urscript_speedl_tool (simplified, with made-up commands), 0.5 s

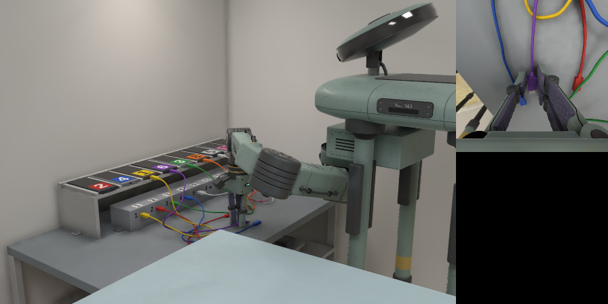R 25 550 1412, 0 100 0, -53 0 85, 18. Base. Camera 570, 0 23 97, 100 2 0

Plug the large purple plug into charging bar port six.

speedl(in_tool([0.000, 0.000, -0.001, -0.01, 0.00, 0.00]), a=5)
rq_move(236)
set_base([0.000, 0.000, 0.000])
